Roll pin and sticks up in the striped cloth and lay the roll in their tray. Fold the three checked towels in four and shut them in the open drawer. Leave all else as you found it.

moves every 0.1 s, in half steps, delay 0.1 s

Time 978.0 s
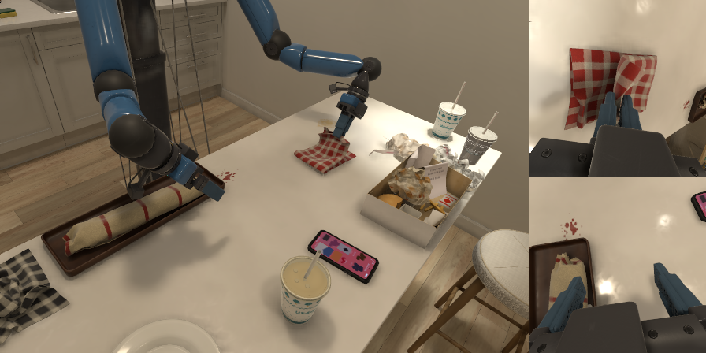C538 R475631402547578540572492431094e414599449 L571646490466582454432445451010e518594549

L515530513498500508500
L513528511500500508500
L510522507500500506500
L506516506500500504500
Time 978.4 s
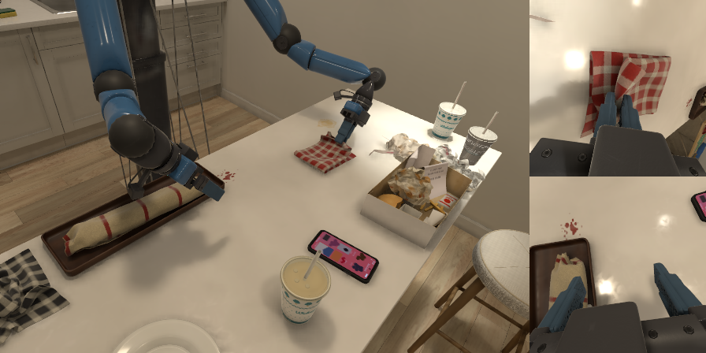C538 R475631402547578540572492431094e414599449 L574653493460579453437439452010e527587548

L502508504
hold
hold
hold
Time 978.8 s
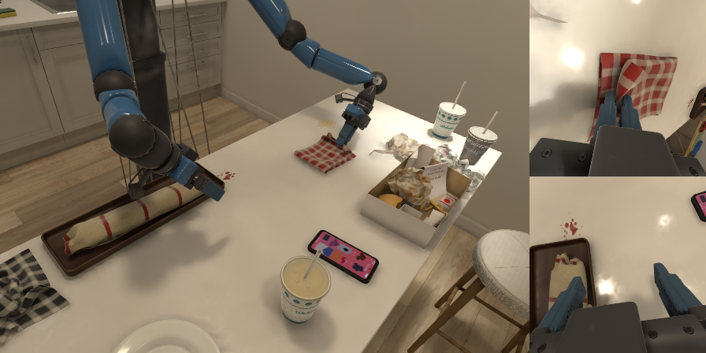C538 R475631402547578540572492431094e414599449 L575655493459578453437439452010e528586548

hold
L502502504
L504504506500500500515
L502502506500500500510
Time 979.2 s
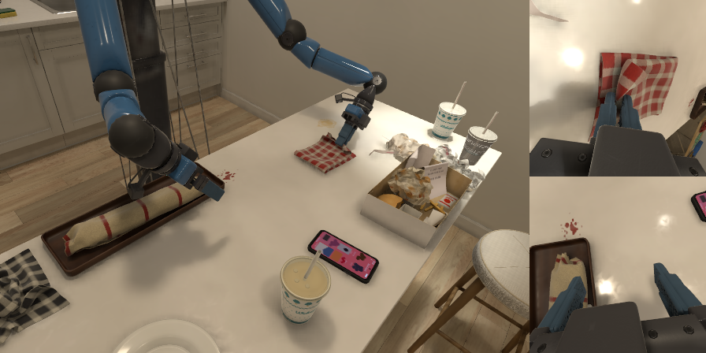C538 R475631402547578540572492431094e414599449 L576656494459578453437439452010e528585548

L500500502
hold
hold
hold
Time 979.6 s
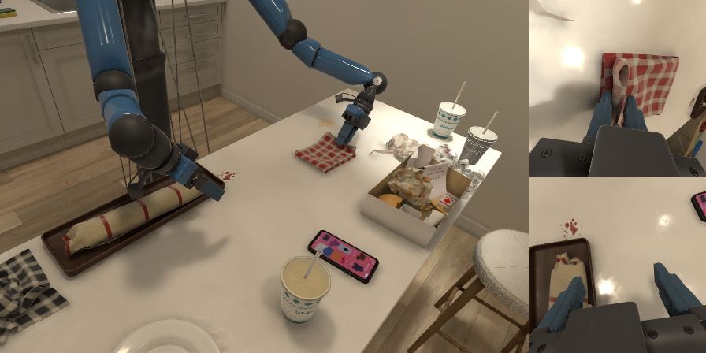C538 R475631402547578540572492431094e414599449 L576656494459578453437439452020e529585548

hold
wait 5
L504500504502500498500
L511500509506500494500
L517500515511498487500
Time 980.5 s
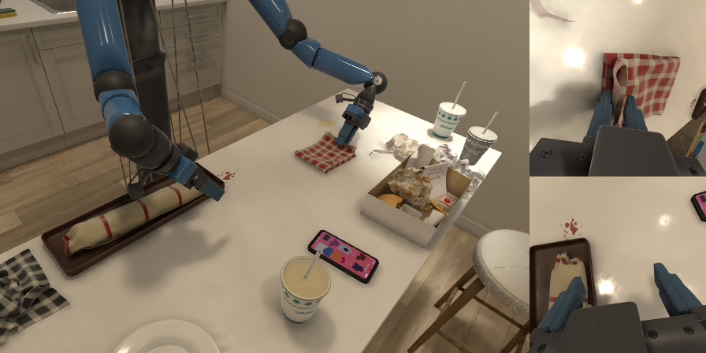C538 R475631402547578540572492431094e414599449 L577656495461580455436441451020e528585548

L521500519513498483500
L527496525513498481500
L532488528513498481500
L525472525513504483500
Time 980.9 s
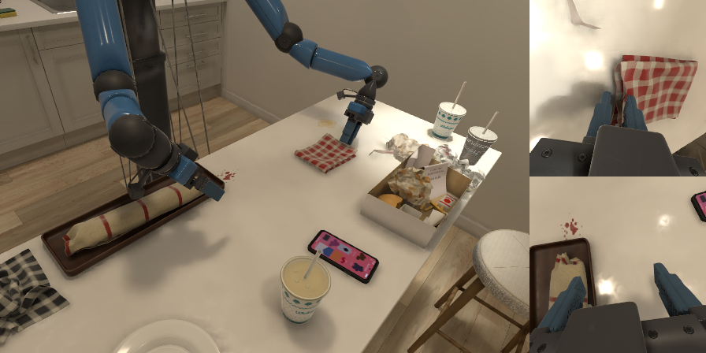C538 R475631402547578540572492431094e414599449 L583655500473589463430455444020e525589550

L519456517511510485530
L513452509509516485500
L506458502507522484500
L500468496503526484500
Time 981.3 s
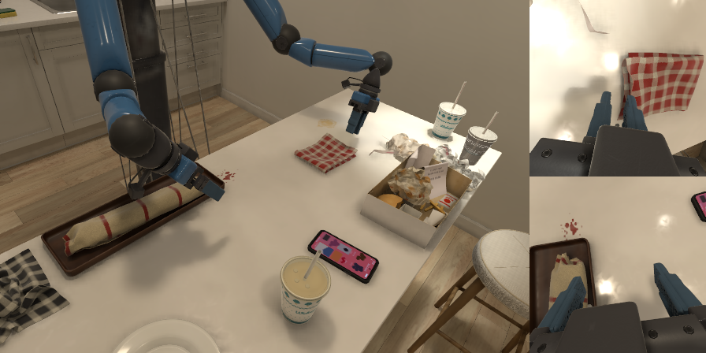C538 R475631402547578540572492431094e414599449 L586645502480594472419468451021e523590549

L498474492501528484500
L495478488501528484500
L495482486503528482500
L493484484503528482500
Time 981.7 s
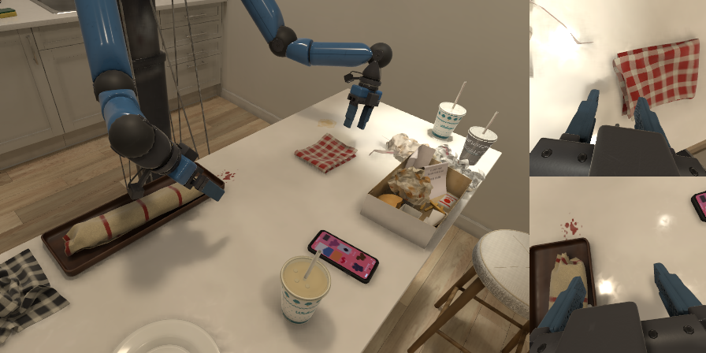C538 R475631402547578540572492431094e414599449 L585640500487597477407481469050e520592547

L491486482501528484500
L491488482501528484500
L491492482501528484500
L491494484501528484500
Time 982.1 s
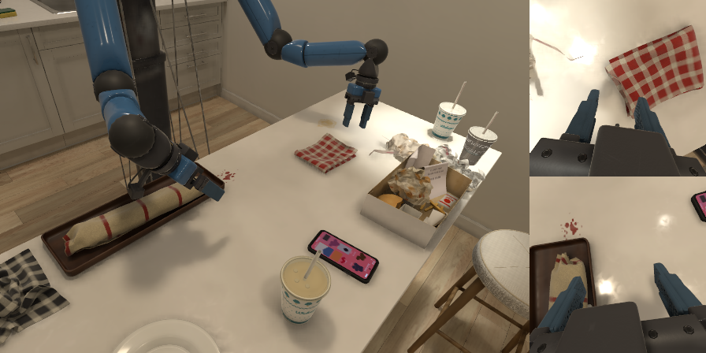C538 R475631402547578540572492431094e414599449 L583638496495598480401493490050e517594545

L491496484503528486500
L491496486503530488500
L489496487503530490500
L489496487506530492500
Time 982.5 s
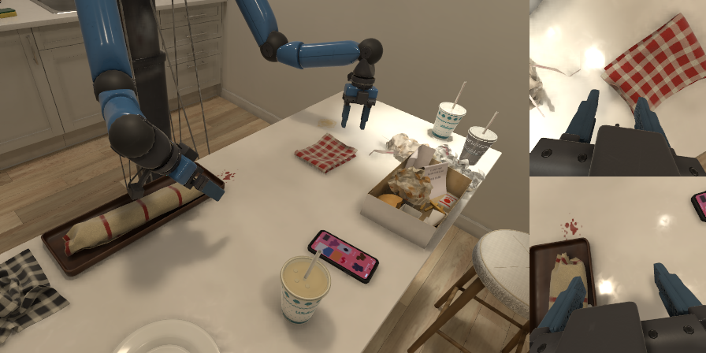C538 R475631402547578540572492431094e414599449 L581637493501599483401503512050e514595543

L489498487506532492500
L489498487504532492500
L489498489506530494500
L489496489506530494500
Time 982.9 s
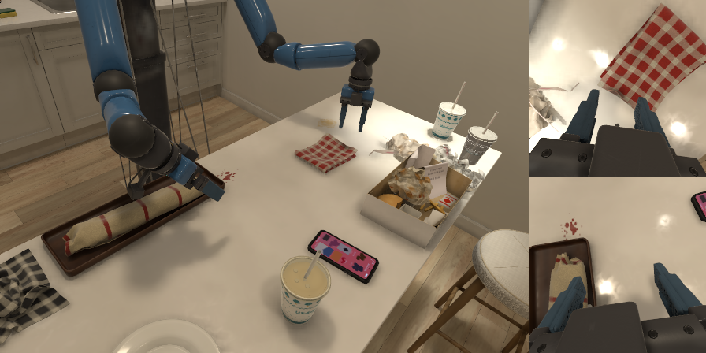C538 R475631402547578540572492431094e414599449 L579636490503599487407507536050e512595541

L489496487504532492500
L489498487504532492500
L489500487506532492500
L489500487506532492500
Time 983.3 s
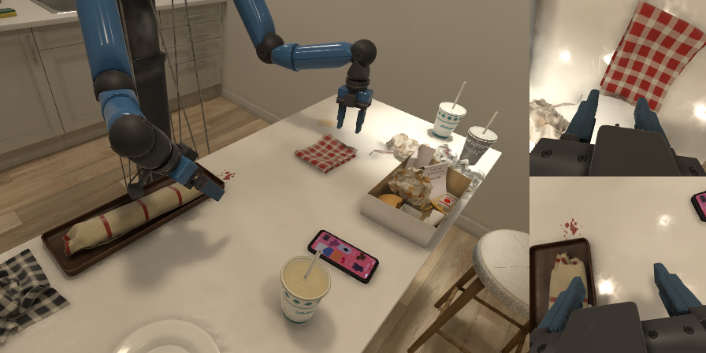C538 R475631402547578540572492431094e414599449 L577636487506599489419511558050e510595539

L489498489506530492500
L491498490504524494500
L494498492502516496500
L496498496502508498500
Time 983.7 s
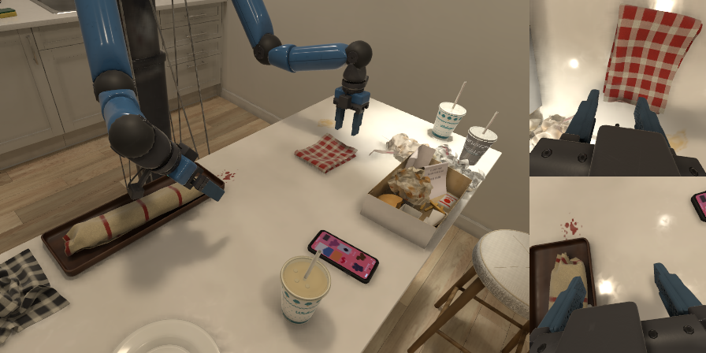C538 R475631402547578540572492431094e414599449 L575636485509599491432513572050e509596538

hold
L500500500
hold
L500502498500500500503
L497512490502500502500
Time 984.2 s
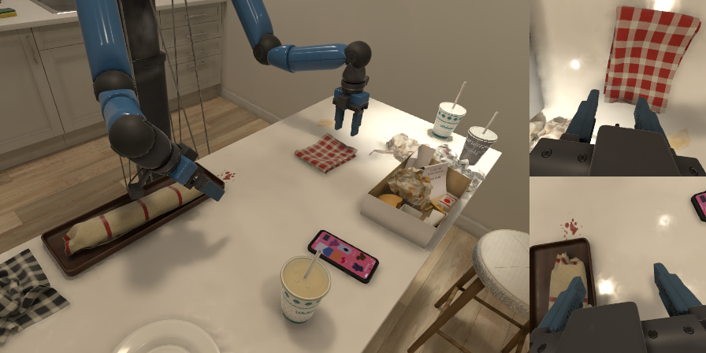C538 R475631402547578540572492431094e414599449 L575636484509599491433512573050e509596538

L497526482504500506500
L495542474509500510500
L494552470511500511500
L495552478511498511500
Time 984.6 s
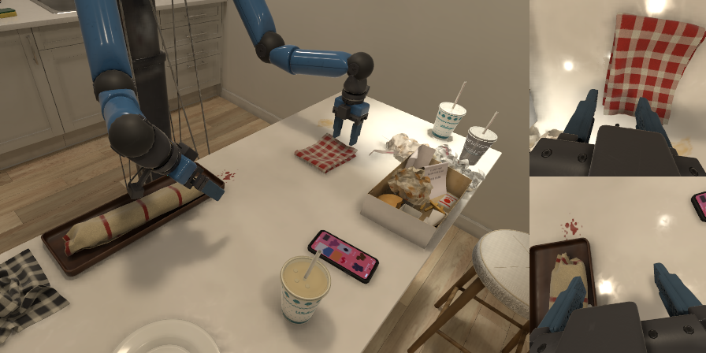C538 R475631402547578540572492431094e414599449 L574645479502600497432503573053e512591533

L495548488511498509500
L496544496506500508500
L498538500504500504500
L500528502502500502500
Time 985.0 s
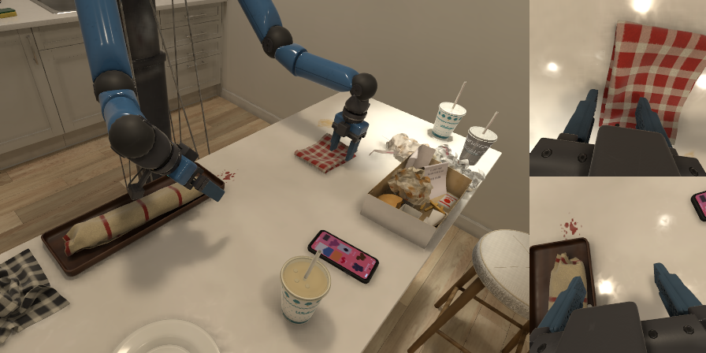C538 R475631402547578540572492431094e414599449 L573655477496600504432495573053e516585528

L498520502502500502500
hold
hold
L500500500
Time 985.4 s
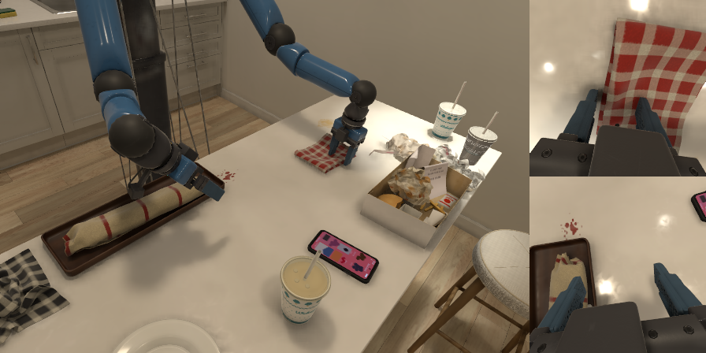C538 R475631402547578540572492431094e414599449 L573658478495600505432493573053e517584527

hold
hold
hold
L500504500
L498510500
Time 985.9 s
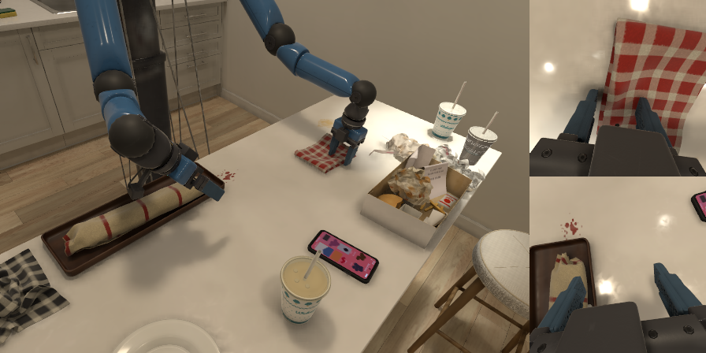C538 R475631402547578540572492431094e414599449 L573658478495600505432493573053e517584527

L498512500
L500512502
L500514502
L500518502500500500494
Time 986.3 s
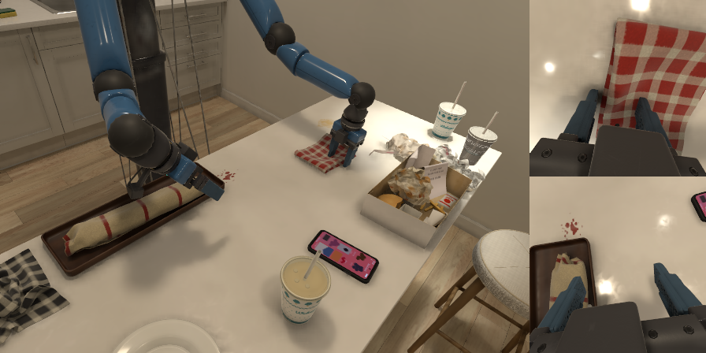C538 R475631402548578540572492431094e414599449 L573659478496600504432494573052e517583527

hold
L500516502
L500514502502500502504
hold
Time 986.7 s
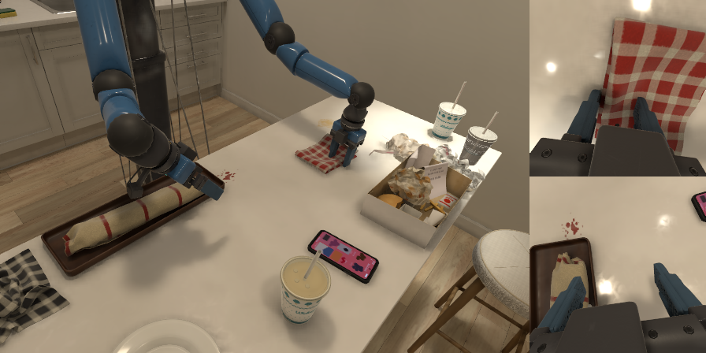C538 R475631402547578540572492431094e414599449 L573659477496600504432494573046e517583527

hold
L496514504500500502490
L496514506500500502490
L494514506502500502490
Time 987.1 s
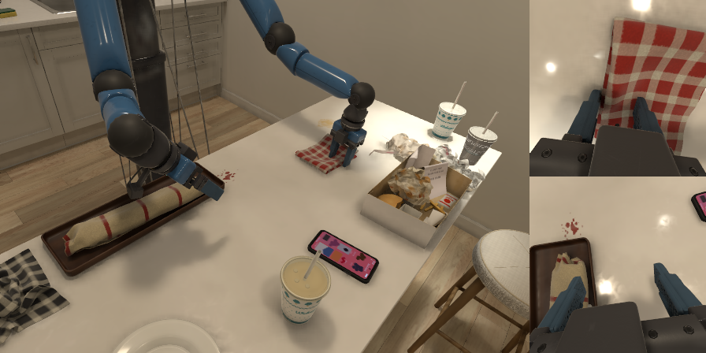C538 R475631402547578540572492431094e414599449 L573659477496600504432495573047e517583527

L492514508
L492514508500500500490
L493514510
L493516510500500502490
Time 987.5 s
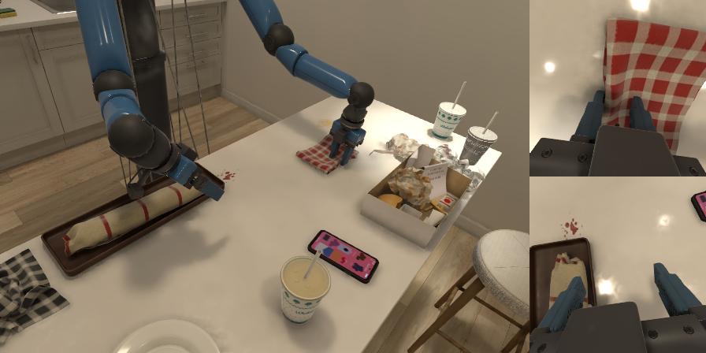C538 R475631402547578540572492431094e414599449 L572659478496600504432494573036e516585528

L492516508
L494514506500500500490
L494514506500500500490
L496516506500500500490
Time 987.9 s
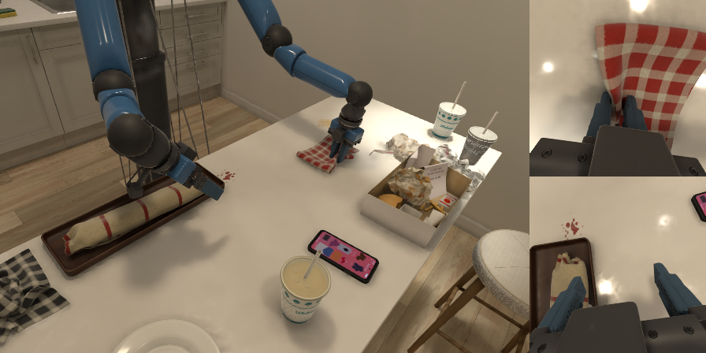C538 R475631402548578540572492431094e414599449 L571659479495600504432494573018e516586528

L494516508500500500491
L494516508500500500494
L492516508500500500494
L494516508500500502495
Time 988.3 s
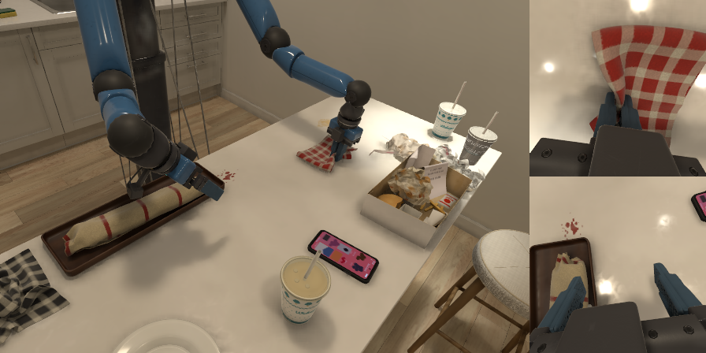C538 R475631402548578540572492431094e414599449 L570659480496600504432495573009e514588530

L493514510502500502495
hold
hold
hold
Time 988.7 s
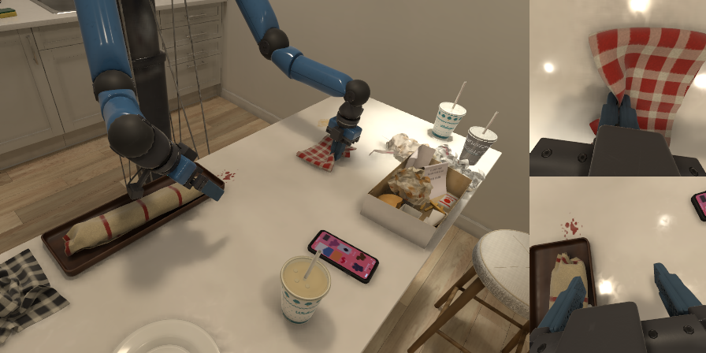C538 R475631402547578540572492431094e414599449 L570659481496600504432494573005e513589531

hold
L498496504500500500500
L494490508498500498500
L494476508496498496500
L494458508496498494500
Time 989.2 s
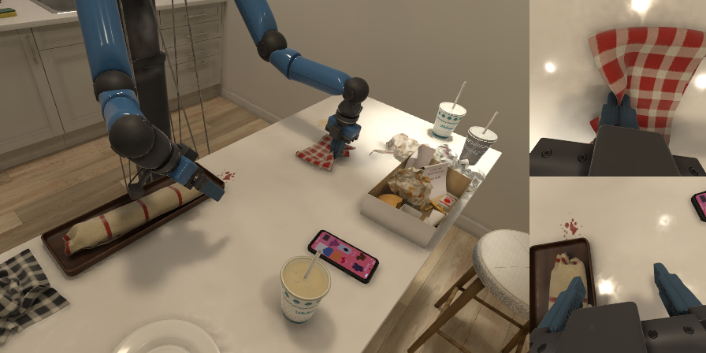C538 R476631402547578540572492431094e414600449 L569656482497600502431497573005e511592533

L492450508494498494500
L489454511494498494500
L487456515492500492500
L487458519491500490500
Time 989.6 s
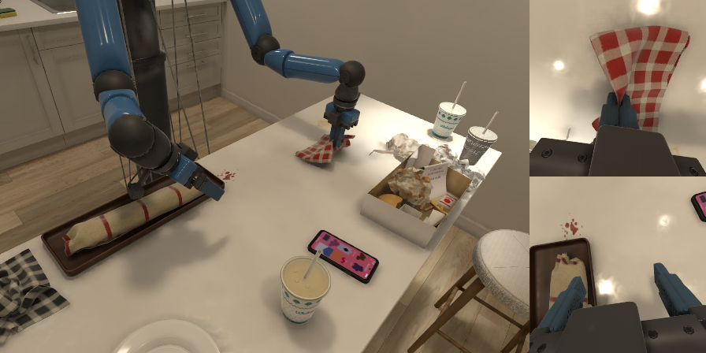C538 R475631402547578540572492431094e414599449 L567646484503600497431504572005e505597538

L485460521491498490500
L483462523492498492500
L481462525492498492500
L483462525491496490500
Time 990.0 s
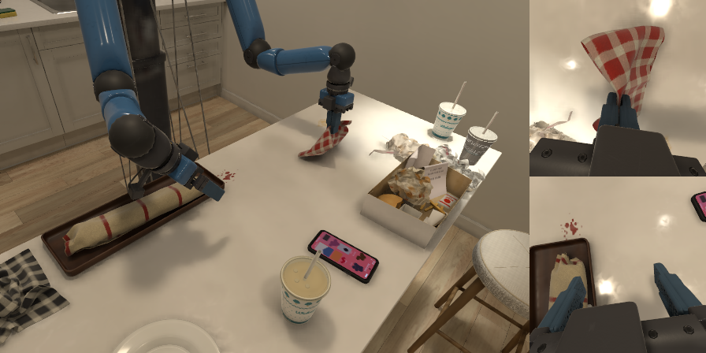C538 R476631402547578540572492431094e414599449 L563637489510599490430514570006e499603544

L483462525491496490500
L485464525492496492500
L489472523492496494500
L493480516494498496500
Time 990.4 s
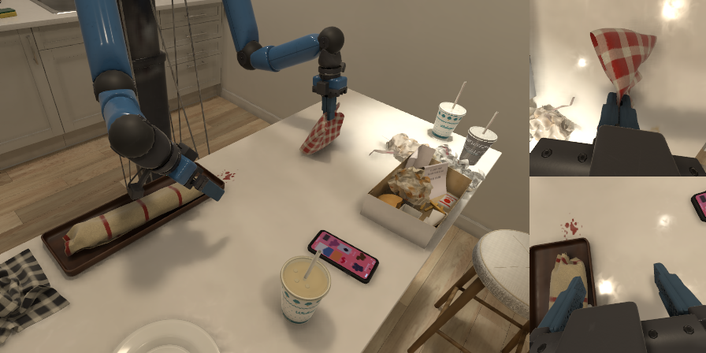C538 R475631402547578540572492431094e414599449 L560629494517597483430523567006e494606550

L496490508
L498498502
hold
hold
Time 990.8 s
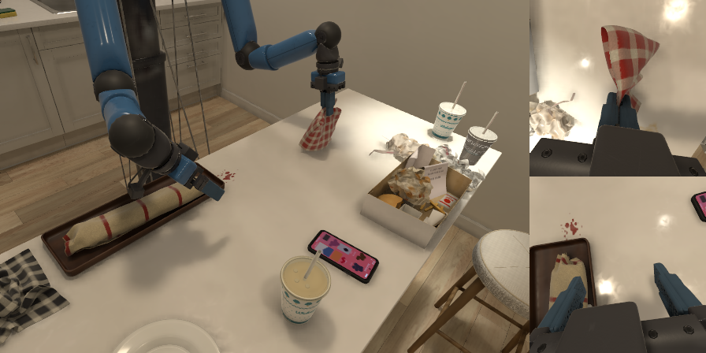C538 R475631402547578540572492431094e414599449 L560628495517597482430525567006e494606550

hold
hold
hold
hold
hold
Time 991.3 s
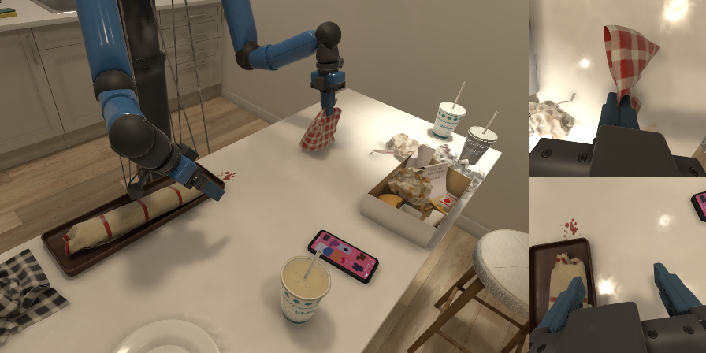C538 R475631402547578540572492431094e414599449 L560628495517597482430525567006e494606550

hold
hold
hold
hold
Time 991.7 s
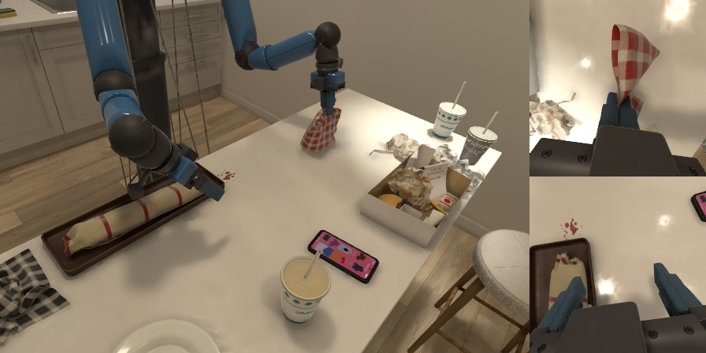C538 R475631402547578540572492431094e414599449 L560628495517597482430525567006e494606550

hold
hold
hold
hold
hold
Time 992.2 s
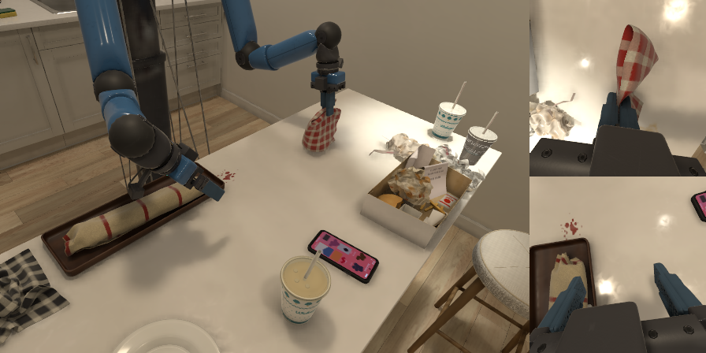C538 R475631402547578540572492431094e414599449 L560628495517597482430525567006e494606550

hold
hold
hold
hold
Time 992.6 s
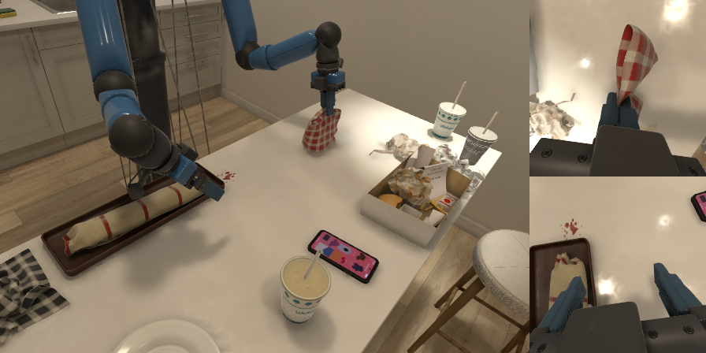C538 R475631402547578540572492431094e414599449 L560628495517597482430525567006e494606550

hold
hold
hold
hold
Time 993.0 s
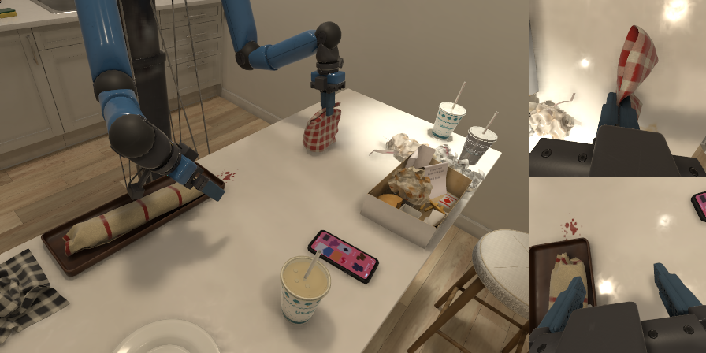C538 R475631402547578540572492431094e414599449 L560628495517597482430525567006e494606550

hold
hold
hold
hold
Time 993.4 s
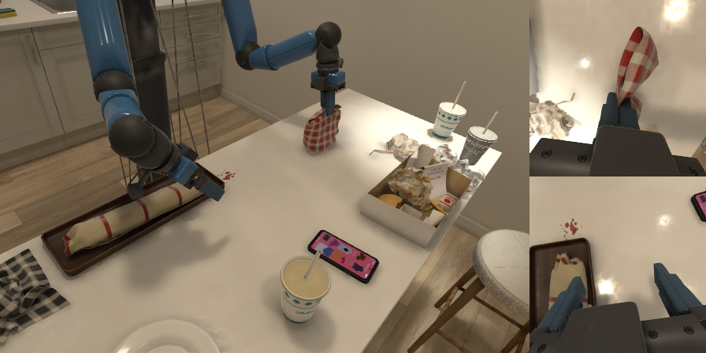C538 R475631402547578540572492431094e414599449 L560628495517597482430525567006e494606550

hold
hold
hold
hold
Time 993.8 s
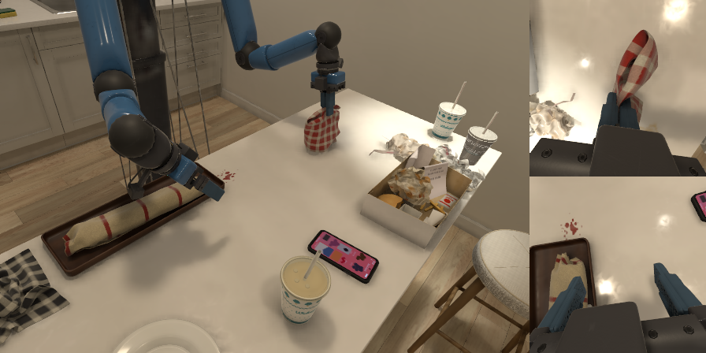C538 R475631402547578540572492431094e414599449 L560628495517597482430525567006e494606550

hold
hold
hold
hold
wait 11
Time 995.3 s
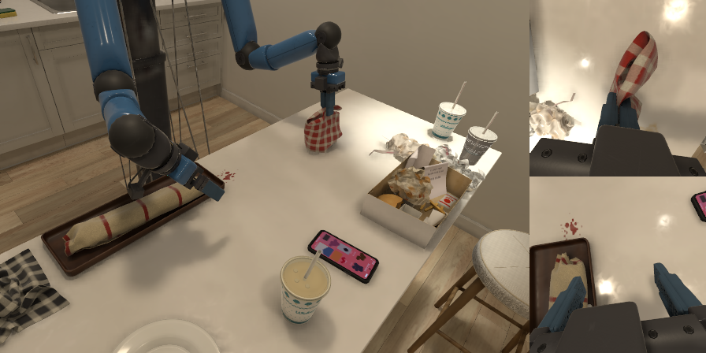C538 R475631402547578540572492431094e414599449 L560628495517597482430525567006e494606550

hold
hold
hold
hold
